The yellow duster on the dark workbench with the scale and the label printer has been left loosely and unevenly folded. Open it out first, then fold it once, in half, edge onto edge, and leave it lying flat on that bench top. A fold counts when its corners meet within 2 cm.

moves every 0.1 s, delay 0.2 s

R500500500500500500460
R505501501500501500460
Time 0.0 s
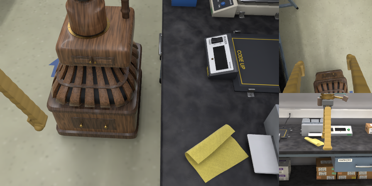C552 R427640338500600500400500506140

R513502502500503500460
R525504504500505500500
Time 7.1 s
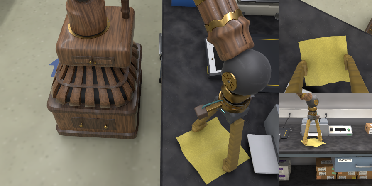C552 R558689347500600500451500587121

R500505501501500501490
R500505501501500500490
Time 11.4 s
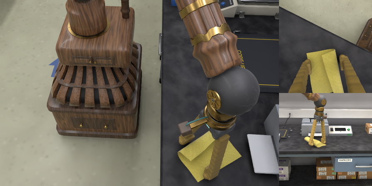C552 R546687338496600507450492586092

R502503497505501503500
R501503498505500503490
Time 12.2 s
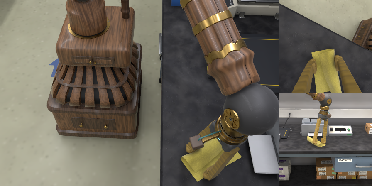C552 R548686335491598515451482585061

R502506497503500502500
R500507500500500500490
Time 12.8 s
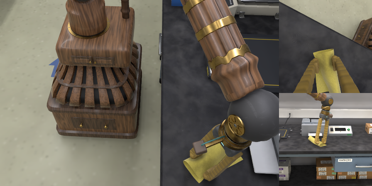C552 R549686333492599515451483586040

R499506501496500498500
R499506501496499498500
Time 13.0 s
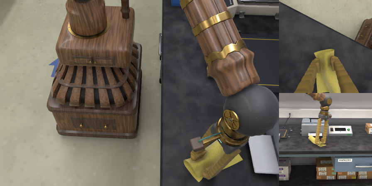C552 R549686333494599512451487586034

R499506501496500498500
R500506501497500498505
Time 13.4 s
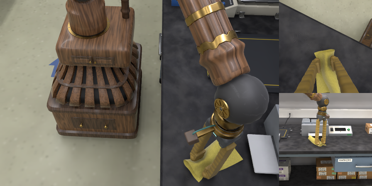C552 R549687333497600505450495587033

R499503503507500505500
R499503503508500505510
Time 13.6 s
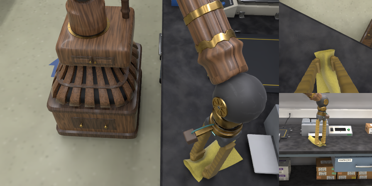C552 R549687333497600505450494586035

R498503503508500504500
R498503503506500503514
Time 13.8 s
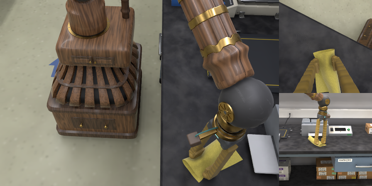C552 R548686333494599510450489586044

R497504505503500502500
R496505507499500500522
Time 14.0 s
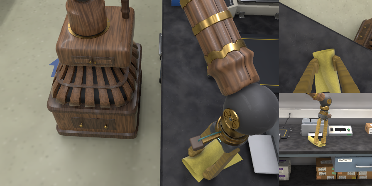C552 R548686334492599514451484585049

R496506508498500499500
R496506507498500499520
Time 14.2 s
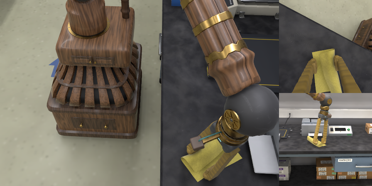C552 R548686335492599514451484585062

R495506508498500499500
R495506508499500499521
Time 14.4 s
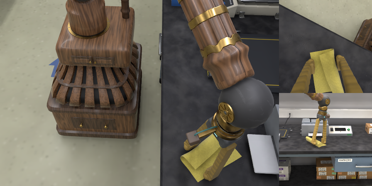C552 R547686336493599512450486586073

R495506508500500500500
R496506507500500500500
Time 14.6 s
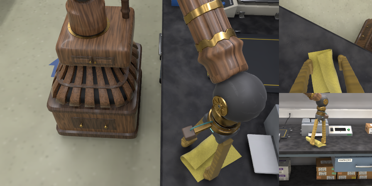C552 R546686338495599509450490586090

R498505505
hold
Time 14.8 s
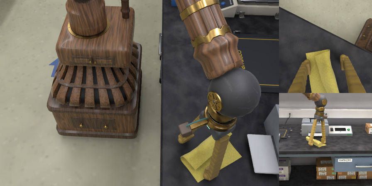C552 R545687339496600507450492586099

hold
R499504501
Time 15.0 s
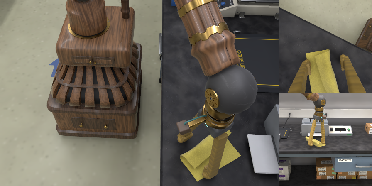C552 R545687340496600506450493586099

hold
R499500501500500500500
R501497502498500499500
R508496505498501499500
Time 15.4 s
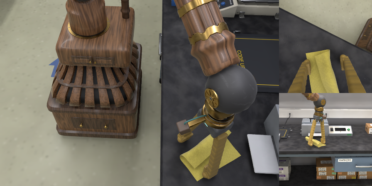C552 R545687340496600506450493586099

R516497509
R520499511
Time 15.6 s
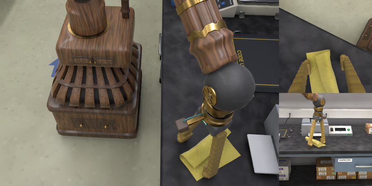C552 R545687340498600505450495586099

R520500511
R519499511501501500500
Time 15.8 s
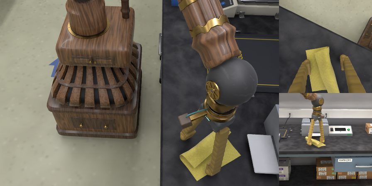C552 R548686342498600504451496587099

R520499511
R520499511
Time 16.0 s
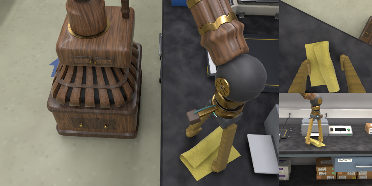C552 R552686344498600504451495587099

R518500510500501500500
R511502507
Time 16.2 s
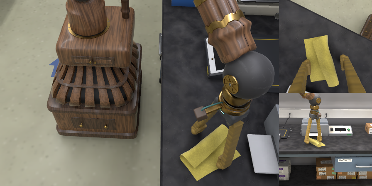C552 R557686347497600504451495587099

R504505503
R500506500501500500500
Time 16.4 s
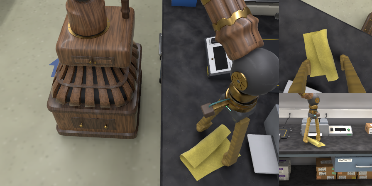C552 R561686349497600504452495588099

R500506499501500500481
R501504498502500501500
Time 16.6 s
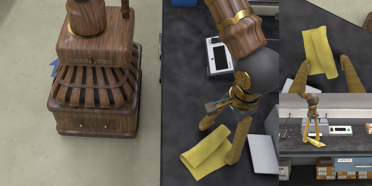C552 R562687350497600504452495588099

R501503497503500501474
R502503496504500502500
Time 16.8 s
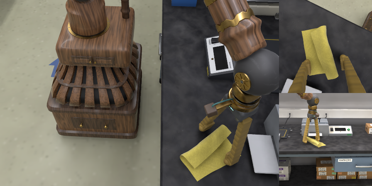C552 R562687349497600504452495588099

R502502495505500503467
R502502496
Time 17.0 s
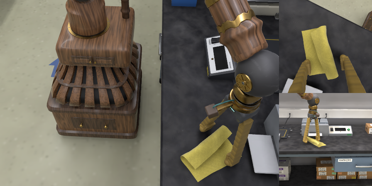C552 R562687349497600505452494588099

R501503497504500502471
R501503497505500503500
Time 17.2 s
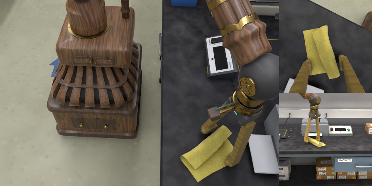C552 R563687347496600507452492587087

R501503497505499503490
R502503497505499503490
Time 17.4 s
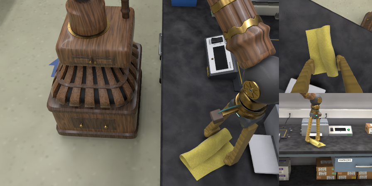C552 R563686347495600509452490587069

R502504497505500503490
R502504496505500502490
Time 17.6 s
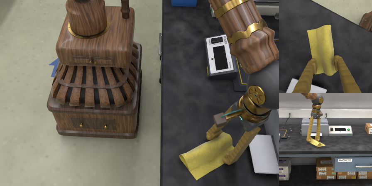C552 R564686346494599511452487587058

R502504495504500502490
R502504496505500503490
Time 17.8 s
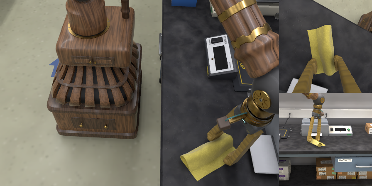C552 R564686345492599514452484586058

R502504496505500503503
hold
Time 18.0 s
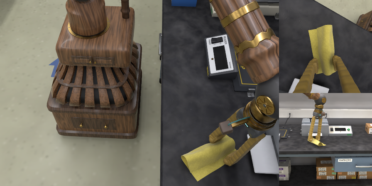C552 R565686344491598516452482586048

hold
R498505503500500500500
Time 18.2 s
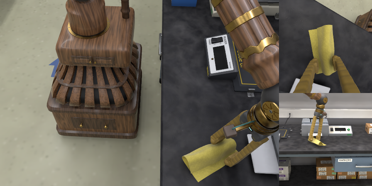C552 R565685343490598519453478585046

R497506505498500499500
R498507504496500498496
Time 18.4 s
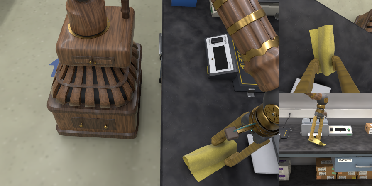C552 R565685343489597520453478585045

R499507502496500498500
R499507501496500498495
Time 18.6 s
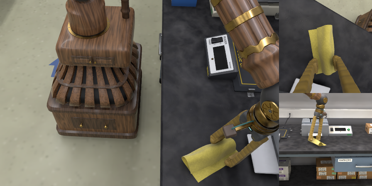C552 R565685343491598517453480586051

R499506501497500498500
R499506501496500498500
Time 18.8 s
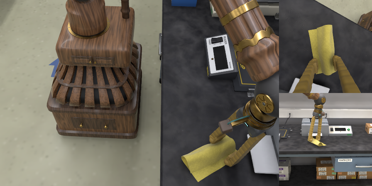C552 R565686344493599513452485587050

R499506501496500498500
R500506500496500498500
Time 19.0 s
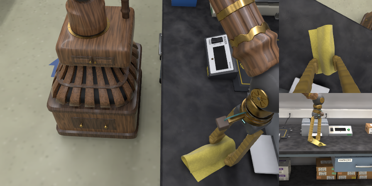C552 R565686344494599511452488587050

R500506500497500498505
R499505501500500500500
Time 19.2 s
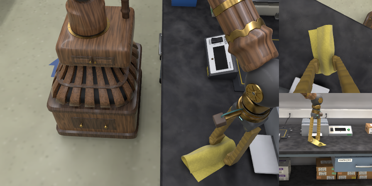C552 R565687344497600506452493587046

R498503502505500503510
R498503503507500504500
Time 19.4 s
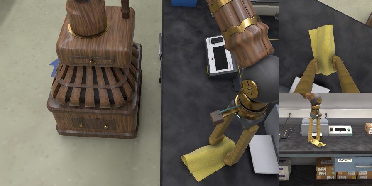C552 R565687344499600503452497588045

R498503503507500504512
R499503502506500504500
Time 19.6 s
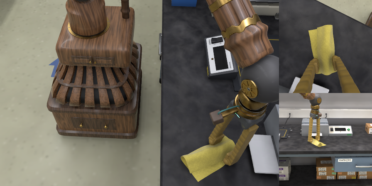C552 R565687344497600505452494588048

R498503503506500503510
R498504504503500502500
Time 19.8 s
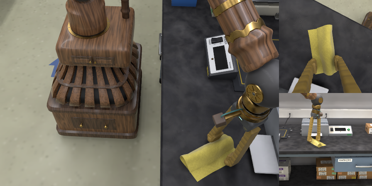C552 R564686344496600508452491587058

R497505505500499500516
R497506506498499499500
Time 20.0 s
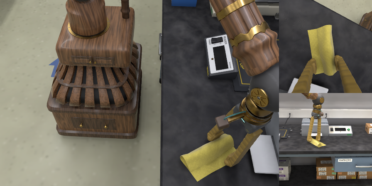C552 R564686345494599512453486587064

R497506506499500499500
hold
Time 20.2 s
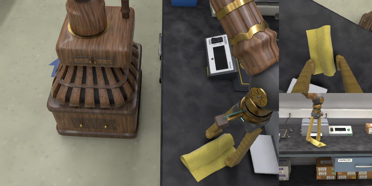C552 R564686346494599511452487587074

R498505502501500501500
hold
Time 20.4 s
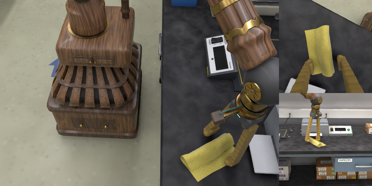C552 R563686347495599509452490587080

hold
R499496501501500500500
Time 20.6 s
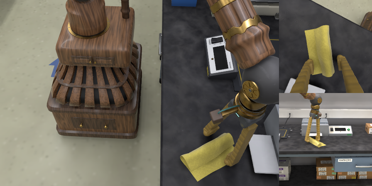C552 R563686347496600508452491587080

R499487501499500499500
R499475500496500498500
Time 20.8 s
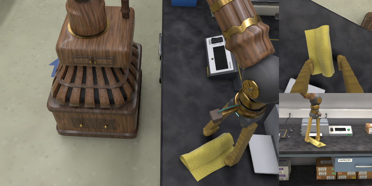C552 R563686347496600508452491587080

R499469500494499497460
R499475499495492498460
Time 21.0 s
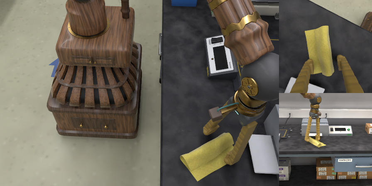C552 R563684347497600507452492587080

R497488499498486499460
R496496499500483500500
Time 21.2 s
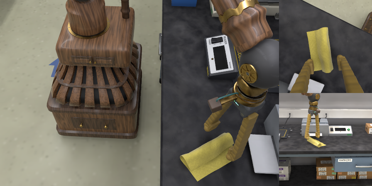C552 R563679347498600504452496587080

R496499499500481500500
R497500499500481500460
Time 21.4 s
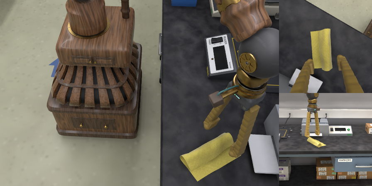C552 R562675347499600501443499582079

R496500499500482500460
R496500499500482500460
